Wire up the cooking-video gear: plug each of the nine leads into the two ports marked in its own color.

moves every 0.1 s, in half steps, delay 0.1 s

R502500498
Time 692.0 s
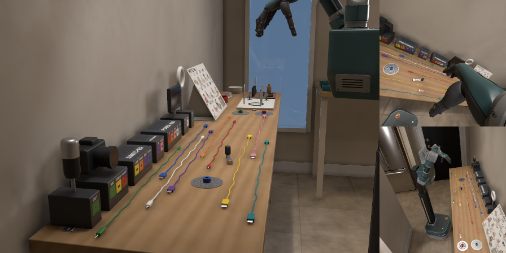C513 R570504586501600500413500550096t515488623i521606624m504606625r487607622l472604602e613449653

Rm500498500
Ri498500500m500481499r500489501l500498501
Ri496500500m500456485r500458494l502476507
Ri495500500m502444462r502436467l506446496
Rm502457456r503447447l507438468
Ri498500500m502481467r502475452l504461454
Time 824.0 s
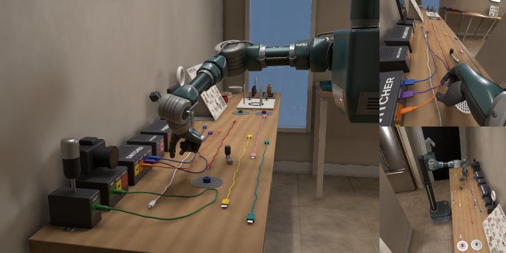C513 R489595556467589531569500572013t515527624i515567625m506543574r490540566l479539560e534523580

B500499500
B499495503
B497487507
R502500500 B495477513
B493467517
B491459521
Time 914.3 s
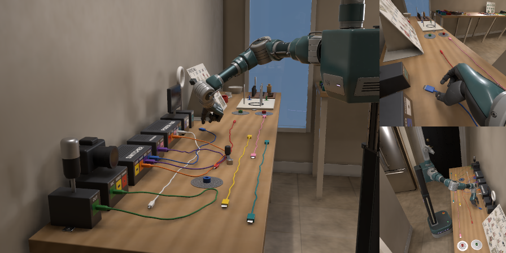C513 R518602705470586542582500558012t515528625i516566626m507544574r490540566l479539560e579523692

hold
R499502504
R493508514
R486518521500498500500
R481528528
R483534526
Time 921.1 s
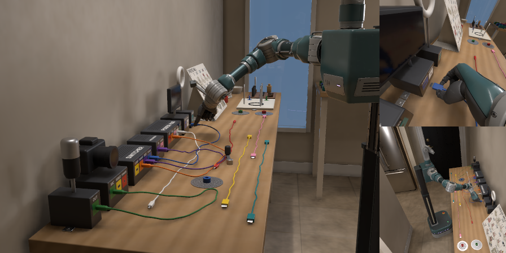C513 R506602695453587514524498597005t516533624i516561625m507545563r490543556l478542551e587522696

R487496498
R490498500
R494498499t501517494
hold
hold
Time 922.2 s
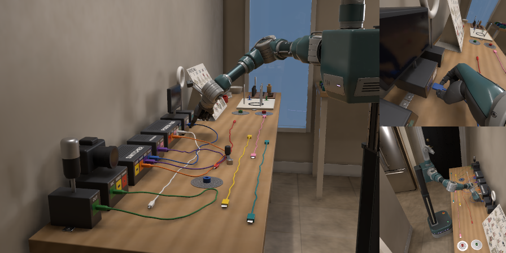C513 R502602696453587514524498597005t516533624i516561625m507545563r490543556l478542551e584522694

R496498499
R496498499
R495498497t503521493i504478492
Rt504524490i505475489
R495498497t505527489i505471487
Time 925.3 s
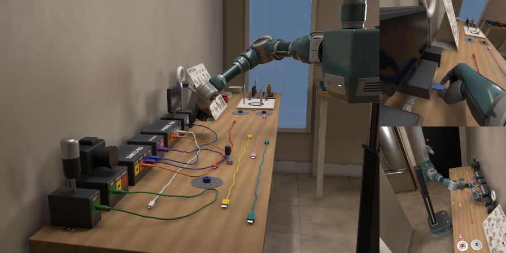C513 R500602695455588519534498594003t514535623i515561626m507545563r490543556l478542551e578522692

hold
Rt506536481i508462478
hold
hold
hold
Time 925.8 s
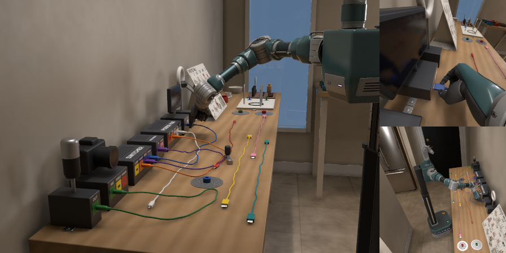C513 R499602696456587520537497593002t510537623i515562626m507545563r490543556l478542551e577522691

R487500494t511534483i509460478
hold
R489500494t507521492i505473489
R493498497t501504499i501495499
R498498498t500499500i500501500
R498498498t500499500i500501500
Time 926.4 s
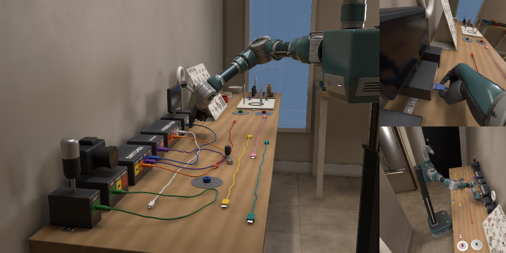C513 R499602696456587520537497593003t510537623i515563626m507545563r490543556l478542551e577522691

R500498498t501498500i500501500
Rt501498500i500501500
R506496499t502493500i500503499m500499503r500499502l500499501
Rt503493501m500500504r500497504l501497503
R506496499t504494501i500501499m499499508r500498507l501498505
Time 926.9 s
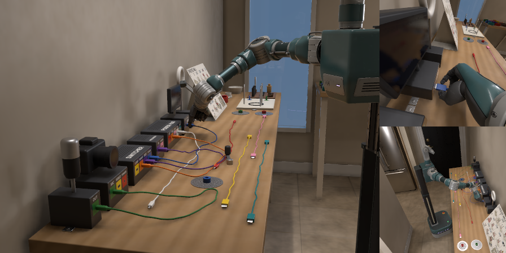C513 R498602696455587520536498593008t510533623i515567626m507545563r490543557l478542551e577522691

R504492497i500499500m499499507l500499503
R502486498t502499501i500498500m500498505r500500504l500500502
R502482498m500499503l500500502
R507482496500500502500t501500501m500500502r500500502
R518490496501498506500r500500502
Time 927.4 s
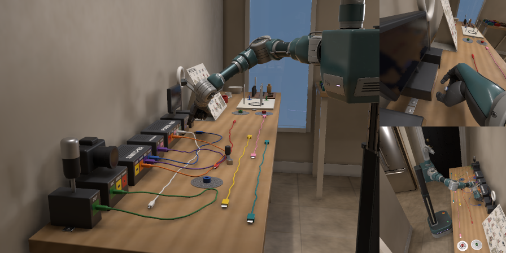C513 R499600696455587520536498593013t514527624i515567625m506542572r490541564l478539556e578522692

R525498495502496510500m500501502l500500502
R531502494502496512500
R527506493500498510500
R517516495499498506500
R505520497
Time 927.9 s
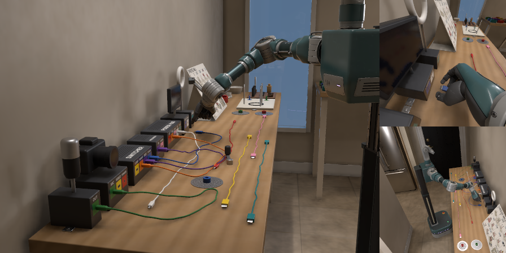C513 R504599695448583519534500594013t515527625i515567625m506543574r490541566l478539559e585522695

R502514498
hold
hold
hold
hold
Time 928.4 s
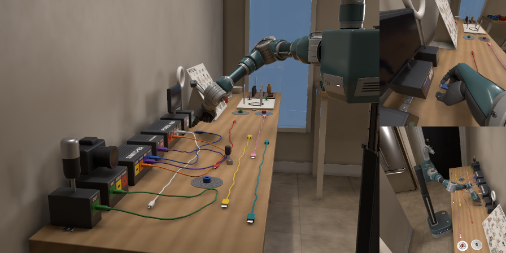C513 R504602695447583519534500594013t515527625i515567625m506543574r490541566l478539559e584523694

hold
hold
R500496498
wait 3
R512492498i500499500
R524486495
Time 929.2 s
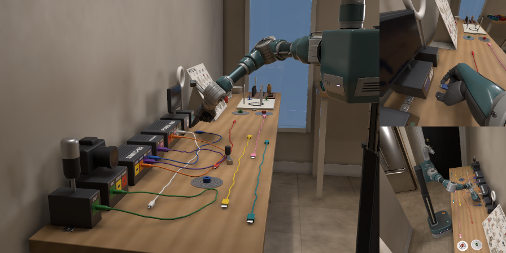C513 R504601695447583519534500594013t515527625i515567625m506543574r490541566l478539559e584523694

R540480496500500498500
R548482497499498496500
R551492502499498494500
R545504503499498494500
R531516504499498494500
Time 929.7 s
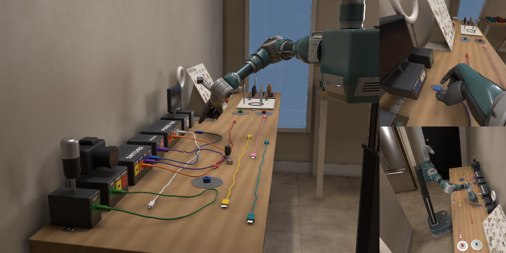C513 R513598694449584518533500594013t515527625i515566625m506543574r490541566l478539559e593522698

R517520503
R508514500
R504504499
hold
hold
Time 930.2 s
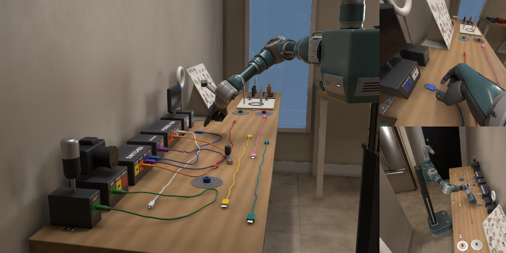C513 R517602695451586517532500595013t515527625i515566625m506543574r490541566l478539559e595523698

R493506504
R482514510
R473526516500502500500
R469532518e461500487
R480532512500502500500
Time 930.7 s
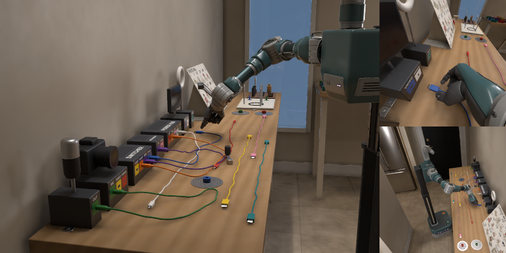C513 R513606698451586517533500594013t515527625i515566625m506543574r490541566l478539559e592523697

R491526506
R502522500
R504514499
R502506498
hold
